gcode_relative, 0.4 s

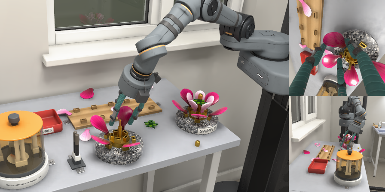R 685 131 97, 20 -31 -93, -89 33 -30, 63. Base. Camera 950 1155 746, -28 -84 -47, -96 28 7

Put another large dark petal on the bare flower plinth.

G91 G1 X-0.2 Y-0.1 Z-3.5 A0.0 B0.0 C0.0 S50.0
